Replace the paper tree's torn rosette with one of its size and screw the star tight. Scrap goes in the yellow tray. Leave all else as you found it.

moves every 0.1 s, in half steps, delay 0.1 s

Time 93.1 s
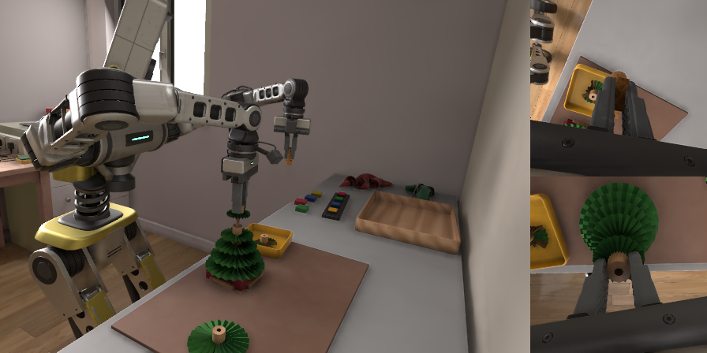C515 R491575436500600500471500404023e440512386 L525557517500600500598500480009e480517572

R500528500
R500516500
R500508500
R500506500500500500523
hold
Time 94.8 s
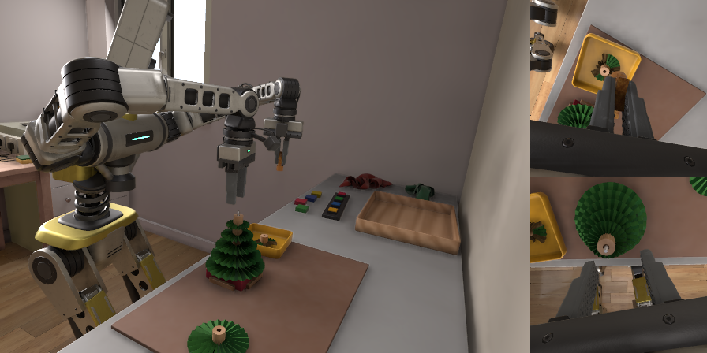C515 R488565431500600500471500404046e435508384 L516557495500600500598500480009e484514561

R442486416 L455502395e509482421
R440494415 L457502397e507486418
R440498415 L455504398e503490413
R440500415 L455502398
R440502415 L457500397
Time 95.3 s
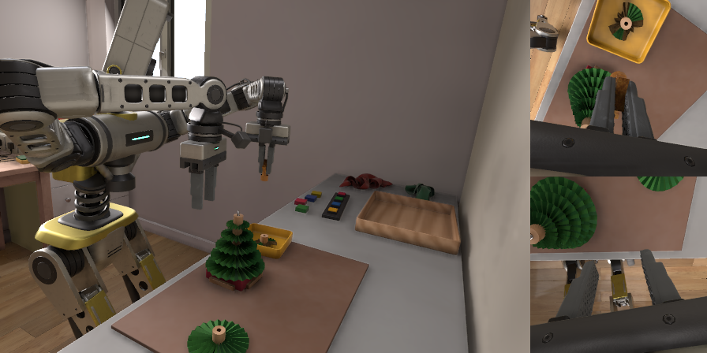C515 R472562409500600500471500404046e415511368 L504558467500600500598500480009e487511539

R442500416 L458502398
R443500418e419534472 L461504409
R445500421 L465502420
R450500430 L470500437
R457500439 L479500451
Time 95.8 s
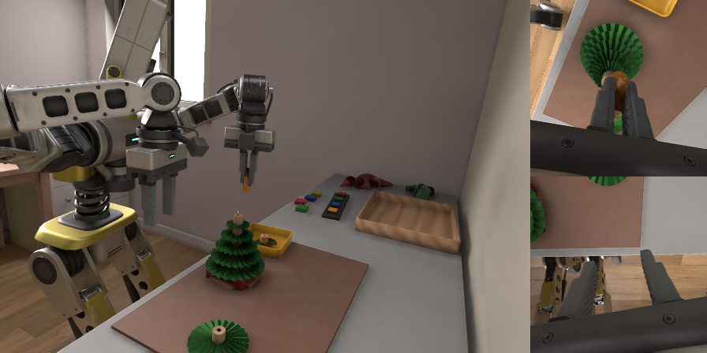C515 R457562387500600500471500404046e394521359 L493559443500600500598500480009e483511515

R467500452 L487502467e485496468
R474500464 L492502481
R483500475 L497500492
R490498485
R497498492
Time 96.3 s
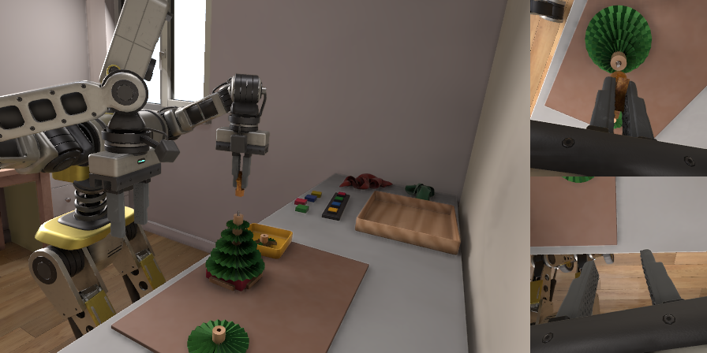C515 R449562376500600500471500404046e384529357 L491559436500600500598500480009e480511507

R499500498
hold
hold
L500508500
L500518500
L500526500
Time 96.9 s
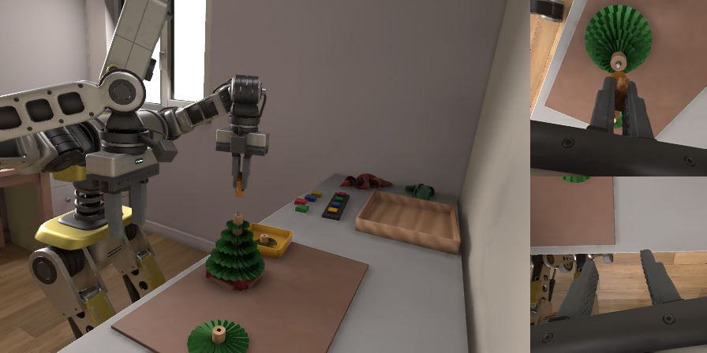C515 R449562376500600500471500404046e383529357 L491561436500600500598500480009e481511507

L500528500
L500528500
L500526500
L498520501
L500516500
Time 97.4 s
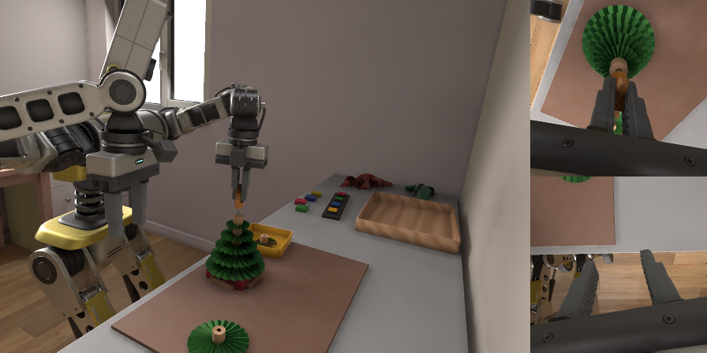C515 R449562376500600500471500404046e383529357 L490567436500600500598500480009e482514508

L500512500
L500510500
L500506500
L500506500
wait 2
L500502500
L500498500
L500496500
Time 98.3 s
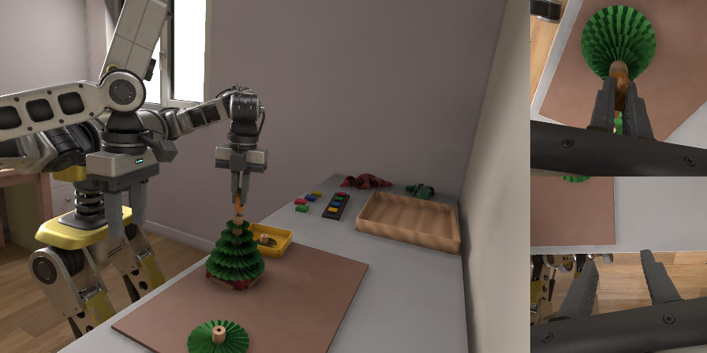C515 R449562376500600500471500404046e383529357 L491569436500600500598500480009e483515508

hold
L500500500
L500504500
L500506500
L500506500
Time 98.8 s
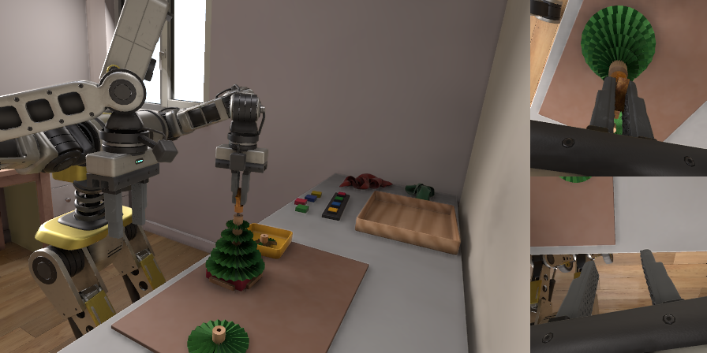C515 R449562376500600500471500404046e383529357 L491569436500600500598500480009e483515508

hold
hold
hold
L500504500
L500506500
L500506500
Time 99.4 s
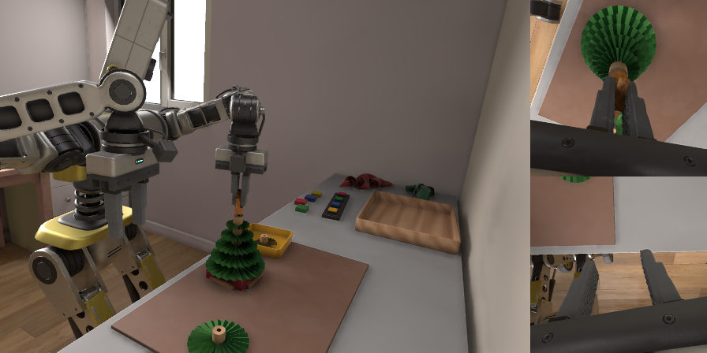C515 R449562376500600500471500404046e383529357 L490570436500600500598500480009e483516508

L500504500500502500500
L500504500500512500500
L500502500500530500500
L500502500500562500500e501504502
L500502500500590500500
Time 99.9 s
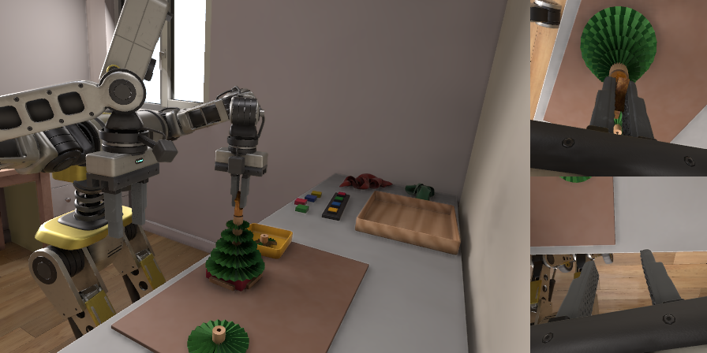C515 R449562376500600500471500404046e383529357 L490571436500600500593500464009e483517508

L500502500500604500500
L500502500500606500500
L500502500500606500500e503510500
L500502500500606500500
L500502500500606500500
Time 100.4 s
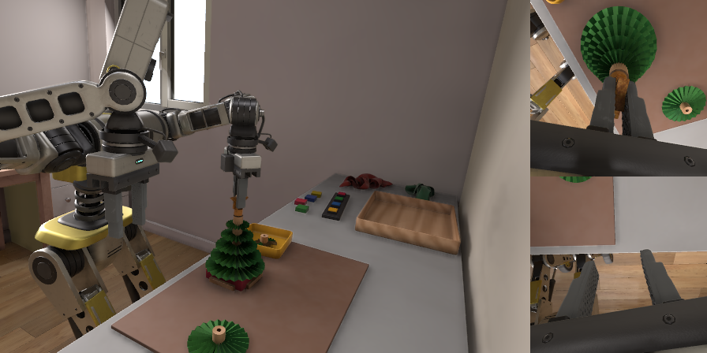C515 R449562376500600500471500404046e383529357 L490571436500600500525500403009e484520508

L501502502500608500500
L501502502500608500500e503506500
L500502500500606500500
L500502500500606500500
L500502500500606500500
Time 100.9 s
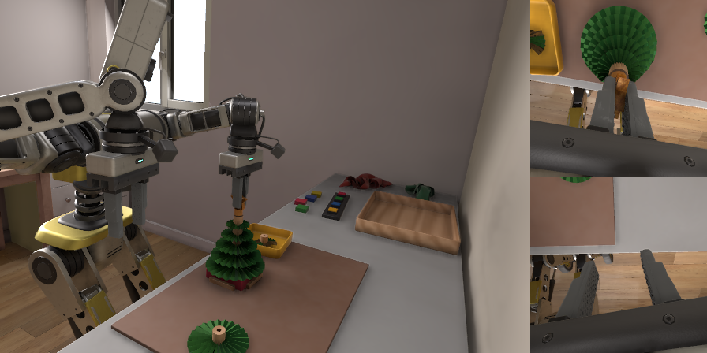C515 R449562376500600500471500404046e383529357 L491571436500600500441500419009e485522508

L500502500500606500500
L501502502500608500500e502504499
L501502502500608500500
L501502502500606500500
L500502500500606500500
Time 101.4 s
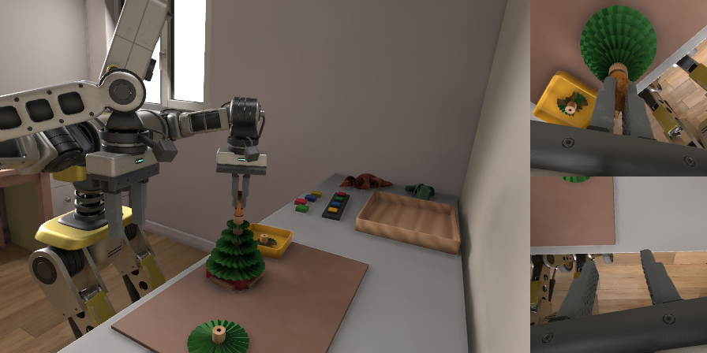C515 R449562376500600500471500404046e383529357 L491571436500600500400500505009e486525508

L500502500500606500500e500504497
L500502500500606500500
L501502502500606500500
L501502502500608500500
L500502500500608500500e500504500
